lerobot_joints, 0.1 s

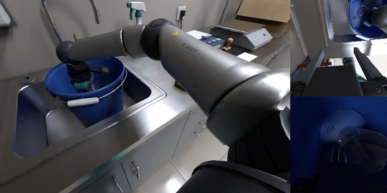R joints 94 20 -106 70 94 -79 -7, 506 -88 863, 4 -7 -100, 83 -55 7, 27. L joints 144 16 -126 66 -38 99 -143, 419 93 1193, 0 0 -100, 0 -100 0, 80. Torso joints 191. Camera 77 -48 1246, 59 -42 -68, -58 -81 0
{"right_j1.pos": 93.7, "right_j2.pos": 19.9, "right_j3.pos": -105.5, "right_j4.pos": 70.4, "right_j5.pos": 93.7, "right_j6.pos": -79.5, "right_j7.pos": -6.6, "right_grip.pos": 33, "left_j1.pos": 144.3, "left_j2.pos": 16.0, "left_j3.pos": -126.3, "left_j4.pos": 66.2, "left_j5.pos": -37.7, "left_j6.pos": 99.4, "left_j7.pos": -142.7, "left_grip.pos": 100, "t1.pos": 190.7}

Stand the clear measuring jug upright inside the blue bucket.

{"right_j1.pos": 95.3, "right_j2.pos": 20.3, "right_j3.pos": -104.6, "right_j4.pos": 71.2, "right_j5.pos": 94.4, "right_j6.pos": -81.4, "right_j7.pos": -6.4, "right_grip.pos": 38, "left_j1.pos": 144.3, "left_j2.pos": 16.0, "left_j3.pos": -126.3, "left_j4.pos": 66.2, "left_j5.pos": -37.7, "left_j6.pos": 99.4, "left_j7.pos": -142.7, "left_grip.pos": 100, "t1.pos": 190.8}
